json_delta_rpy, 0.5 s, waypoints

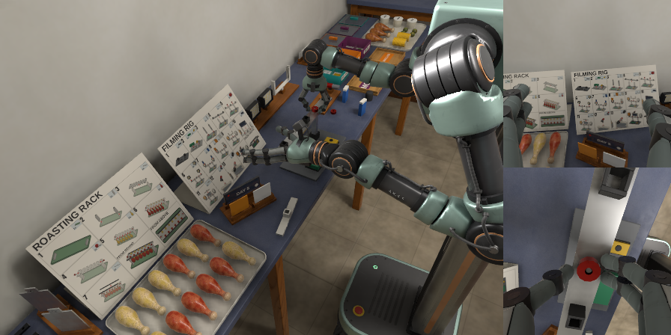R 515 -233 166, 0 0 -100, -97 -23 0, 30, tips 0 -24 145, 12 24 146, -12 23 146. L 452 238 383, 98 -7 -18, -10 -99 -11, 126, tips 0 75 145, 12 -74 147, -12 -74 147. Base. Camera 56 848 1000, 43 -58 -69, -86 -51 -11

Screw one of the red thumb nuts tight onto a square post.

{"right": {"position": {"x": -1.5, "y": 0.5, "z": 2.3}, "rotation": {"roll": 0.0, "pitch": 0.1, "yaw": 34.6}, "grip": 0.25, "thumb": {"thumb_x": 0.0, "thumb_y": -0.3, "thumb_z": 0.0}, "index": {"index_x": 0.0, "index_y": 0.0, "index_z": 1.0}, "middle": {"middle_x": 0.0, "middle_y": 0.6, "middle_z": 0.0}}, "left": {"position": {"x": 0.2, "y": 0.0, "z": -0.1}, "rotation": {"roll": 0.0, "pitch": -0.1, "yaw": 0.0}}, "base": {"forward": 0.1, "left": 0.0, "turn_left": 0.0}}
